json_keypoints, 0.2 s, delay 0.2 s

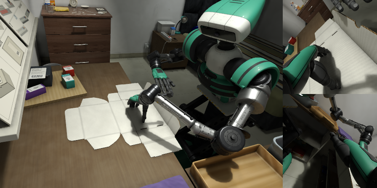R 324 -119 799, 3 37 -93, 4 93 37, 28, tips 56 104 74, 26 140 101, 5 153 102, -17 142 101, -40 123 85. L 505 1 775, 4 -2 -100, 0 100 -2, 96, tips 15 10 122, 21 -106 124, 4 -107 125, -13 -107 122, -28 -104 102. Base. Camera 823 692 1402, -34 -75 -56, -93 34 11
{"right": {"points": [321.4, -163.0, 910.8, 323.4, -141.4, 790.4, 325.5, -96.7, 808.0], "thumb": [55.7, 103.7, 74.2], "index": [26.1, 140.2, 101.0], "middle": [4.6, 153.4, 102.1], "ring": [-17.4, 142.3, 101.0], "little": [-39.8, 123.0, 85.4]}, "left": {"points": [500.3, 4.5, 895.2, 505.0, 59.4, 773.9, 504.5, -56.5, 776.8], "thumb": [15.4, 10.1, 122.4], "index": [21.0, -106.0, 124.1], "middle": [4.0, -106.6, 125.5], "ring": [-12.5, -106.9, 121.6], "little": [-28.1, -104.4, 102.2]}, "base": [0.0, 0.0, 0.000]}

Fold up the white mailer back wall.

{"right": {"points": [352.3, -158.8, 910.4, 354.0, -137.4, 789.9, 355.5, -92.2, 807.7], "index": [27.2, 143.9, 96.3], "middle": [4.1, 152.9, 101.8], "ring": [-17.9, 145.0, 97.0], "little": [-40.1, 122.8, 84.7]}, "left": {"points": [505.6, 23.2, 911.6, 507.9, 78.3, 790.9, 509.2, -34.9, 792.3], "thumb": [15.4, 9.8, 123.6], "index": [21.1, -105.7, 124.2], "middle": [6.0, -92.7, 128.0]}, "base": [0.0, 0.1, 0.000]}
